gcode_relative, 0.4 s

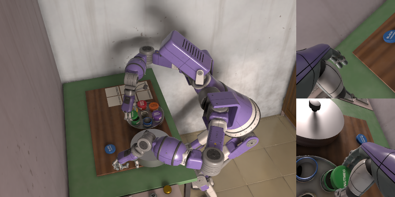R 482 -73 91, -14 -19 -97, 56 80 -24, 52, tips 15 11 124, 24 78 125, 6 78 126, -10 43 55. L 559 301 116, 0 0 -100, -99 17 0, 79, tips 15 1 125, 24 -93 126, 6 -94 126, -10 -40 66. Base. Camera 572 1262 1396, -10 -74 -67, -98 18 -5

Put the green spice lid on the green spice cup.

T1 G91 G1 X-9.5 Y6.0 Z-16.9 A0.0 B0.0 C0.0 S37.2
T2 G91 G1 X0.0 Y0.0 Z0.0 A0.0 B0.0 C0.0 S79.2
